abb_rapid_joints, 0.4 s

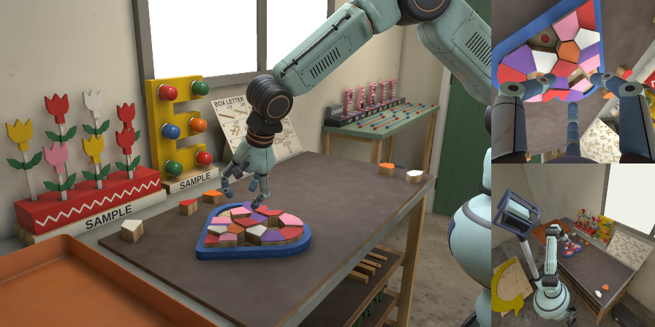R joints -47 39 86 -31 46 83, 468 391 134, 33 -9 -94, 90 -25 35, 57, tips 0 -36 147, 32 18 147, -32 18 147. Torso joints 308. Base. Camera -68 1036 481, 61 -73 -31, -77 -64 -2
MoveAbsJ [-46.8,38.8,86.4,-31.2,45.7,82.8], vmax, fine, tool0;
g_MoveTo 56.7;
Set_thumb [0.0,-36.2,146.5];
Set_index [31.5,18.5,147.0];
Set_middle [-31.5,17.9,147.1];
Set_torso [307.9];
Set_base [0.0,0.0,0.0];

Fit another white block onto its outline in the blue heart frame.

MoveAbsJ [-39.1,24.8,106.6,-28.5,37.7,76.1], vmax, fine, tool0;
g_MoveTo 56.5;
Set_thumb [0.0,-35.6,147.3];
Set_index [31.6,18.7,146.9];
Set_middle [-30.9,17.9,147.0];
Set_base [0.0,0.1,0.0];
